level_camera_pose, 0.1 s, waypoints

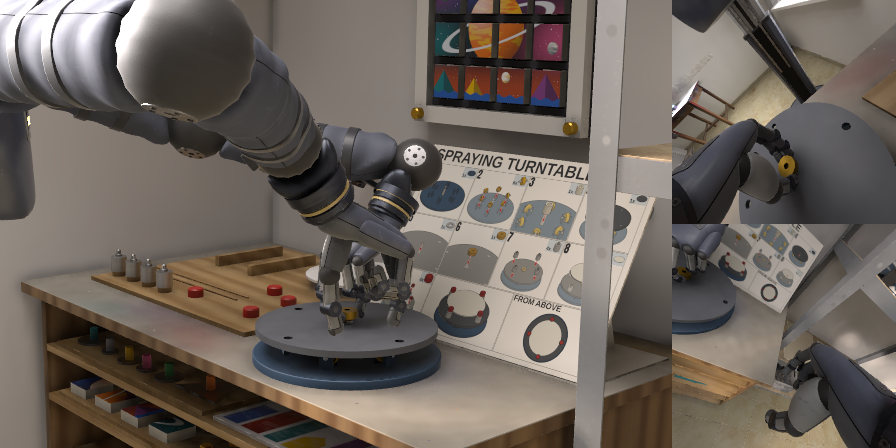R 35 310 1113, 0 100 0, 87 0 49, 36, tips 15 12 124, 15 81 125, 6 44 74, -10 40 66, -21 39 59. L 19 390 1443, 0 100 -1, 81 1 59, 22, tips 15 -27 124, 25 -63 125, 6 -65 125, -10 -43 56, -22 -42 51. Base. Camera 461, 0 18 98, 100 -1 0
R509577528500600500587500549036t500500500i500500500m500500500r500500500l500500500 L505598611500600499581501559022t500500500i500500500m500500500r500500500l500500500 B500500500

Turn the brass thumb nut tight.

R509577528500600500587501549035t499500500 L505598611500600500581500558007t500488497i499506498m500504499
